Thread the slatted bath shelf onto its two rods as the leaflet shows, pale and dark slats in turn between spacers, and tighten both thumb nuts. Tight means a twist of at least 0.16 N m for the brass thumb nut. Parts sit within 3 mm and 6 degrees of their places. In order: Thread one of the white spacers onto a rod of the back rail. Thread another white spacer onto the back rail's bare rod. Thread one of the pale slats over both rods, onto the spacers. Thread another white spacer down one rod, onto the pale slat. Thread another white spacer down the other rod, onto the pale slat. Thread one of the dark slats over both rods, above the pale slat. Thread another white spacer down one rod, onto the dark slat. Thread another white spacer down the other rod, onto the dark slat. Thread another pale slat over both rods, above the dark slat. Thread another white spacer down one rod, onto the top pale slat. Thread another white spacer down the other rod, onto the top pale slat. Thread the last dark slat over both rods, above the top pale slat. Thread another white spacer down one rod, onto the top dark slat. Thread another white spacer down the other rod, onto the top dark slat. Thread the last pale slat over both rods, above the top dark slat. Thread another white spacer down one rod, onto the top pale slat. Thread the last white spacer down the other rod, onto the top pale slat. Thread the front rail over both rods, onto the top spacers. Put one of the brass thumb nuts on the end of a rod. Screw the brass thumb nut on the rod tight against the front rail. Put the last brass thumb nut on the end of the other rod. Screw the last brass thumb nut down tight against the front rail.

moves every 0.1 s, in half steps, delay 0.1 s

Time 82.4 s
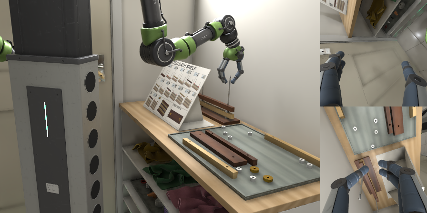C516 R577567575489599495403488478022t500480645i512519647m488519647e498531526 L398604584534564569472577442126t500575645i512426647m488426647e353507491

R477614426500514488500
R475614425501514489500
R477612426503512490500
R483600431505512491500
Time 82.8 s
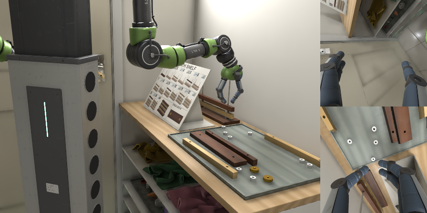C516 R574586562495600496401494487022t500480645i512519647m488519647e486532517 L398604584534564569472577442126t500575645i512426647m488426647e353507491

R488584443505508491500
R493558459504506493500
R496536475
R497520485
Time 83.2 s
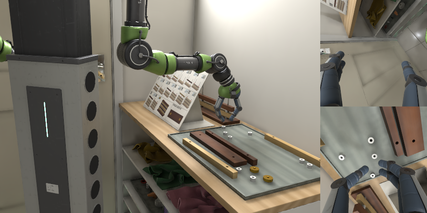C516 R572601552499600499400499492022t500480645i512519647m488519647e479531514 L398604584534564569472577442126t500575645i512426647m488426647e353507491

R498514487501502498500
hold
hold
hold
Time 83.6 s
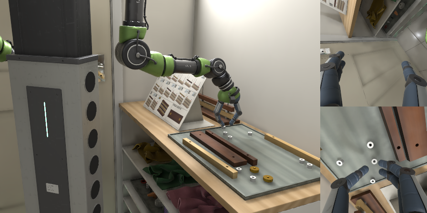C516 R572604550500600500400500493022t500480645i512519647m488519647e477531514 L398604584534564569472577442126t500575645i512426647m488426647e353507491

R500500500
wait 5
R501500503
hold
hold
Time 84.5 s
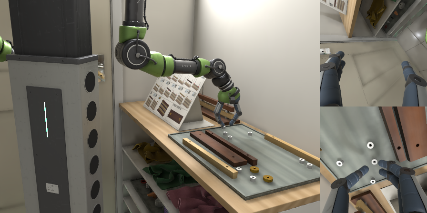C516 R572605550500600500400500493022t500480645i512519647m488519647e477531514 L398604584534564569472577442126t500575645i512426647m488426647e353507491

R500500500
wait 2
R498520499
R498540499
R498552499
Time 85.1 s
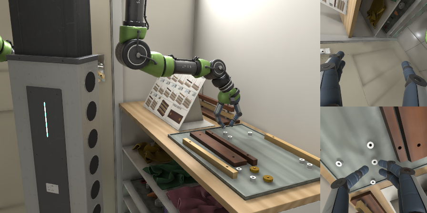C516 R572606550500600500400500493022t500480645i512519647m488519647e478531514 L398604584534564569472577442126t500575645i512426647m488426647e353507491

R500548500t500503500i500496500m500495500
R500534500t500504500i500495500
Ri500495500m500494500
Rt500504501i500495500m500494500
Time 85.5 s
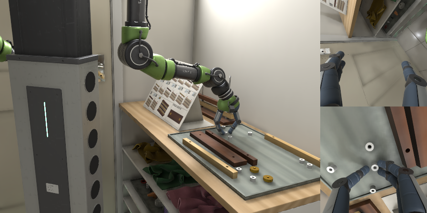C516 R572614550500600500400500493016t500483645i512516647m488515647e480531515 L398604584534564569472577442126t500575645i512426647m488426647e353507491

Rt500504501i500495500m500494500
Rt500504500i500495500m500494500
Rt500501500i500499500m500494500
Rt500504499i500498499m500497499
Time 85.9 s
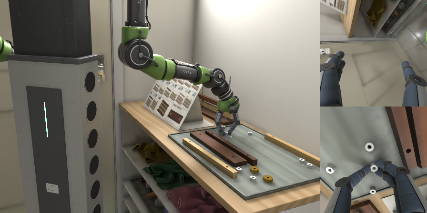C516 R572614550500600500400500493009t500485646i512512647m488510648e480531515 L398604584534564569472577442126t500575645i512426647m488426647e353507491

R500496500t500507497i500495498m500496498
R500470504500498500500t500511495i500493497m500494496
R500438512t500508496i500494497m500495497
R503408529500496500500t500507497i500493497
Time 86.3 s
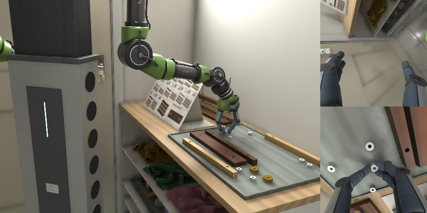C516 R572612550500600500400500493005t500488645i512512647m488508646e479531514 L398604584534564569472577442126t500575645i512426647m488426647e353507491

R505394549500496500500
R510392565500494500500i500492497
R513394576499492502500t500507498i500491497
R516398584501492503500
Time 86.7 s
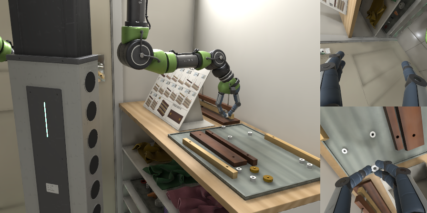C516 R573594558501600500400501490005t500488645i512512647m488508646e480531514 L398604584534564569472577442126t500575645i512426647m488426647e353507491

R518400587501492503500
R516398584502492501500
R512394577500492500500
R510392574500492500500
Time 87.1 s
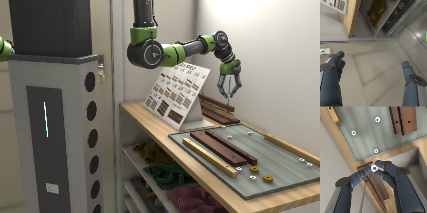C516 R576577573500600500401500485006t500487645i512512647m488508646e488532519 L398604584534564569472577442126t500575645i512426647m488426647e353507491

R512394577500492500500
R517406582499490502500
R522422585499490502500
R522444576502492501500
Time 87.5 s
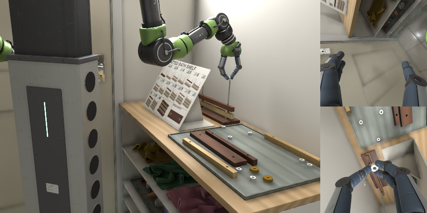C516 R578560586500600499402500480006t500487645i512512647m488508646e498530527 L398604584534564569472577442126t500575645i512426647m488426647e353507491

R518464562502492501500
R514480542
R509488525
R505494512
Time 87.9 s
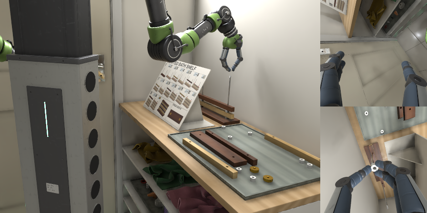C516 R582554596500600500403499476006t500487645i512512647m488508646e506528536 L398604584534564569472577442126t500575645i512426647m488426647e353507491

hold
hold
hold
R498498499
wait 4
